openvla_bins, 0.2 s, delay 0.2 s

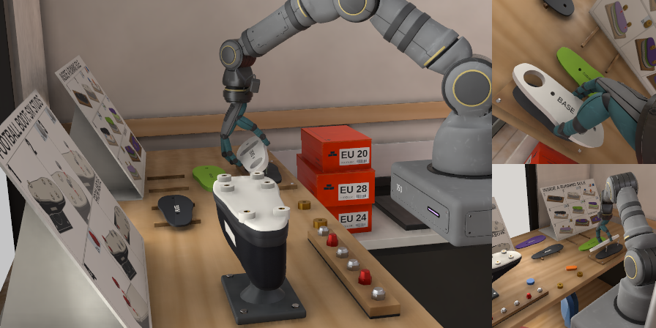R 11 -27 1537, 60 76 25, -80 59 10, 64, tips 13 1 105, 17 75 106, 3 79 105. Base. Camera 396, -3 -97 -23

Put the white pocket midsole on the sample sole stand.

132 122 130 121 117 154 156 128 128 128 128 128 128 128 128 128 128 128 128
